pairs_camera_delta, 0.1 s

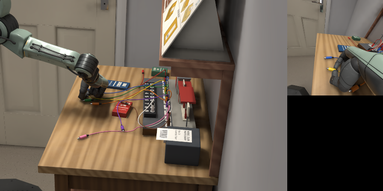R -231 7 1944, -36 73 59, 56 -33 76, 0, tips 23 41 129, 25 65 130, 8 52 82, -13 48 73. Camera 866, 5 -90 -44

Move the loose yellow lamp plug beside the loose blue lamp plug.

position x=-2 y=-3 z=+0 grip=+1 thumb thumb_x=+1 thumb_y=+4 thumb_z=-2 index index_x=+1 index_y=-4 index_z=-2 middle middle_x=+0 middle_y=+1 middle_z=-3 ring ring_x=+0 ring_y=+1 ring_z=-2
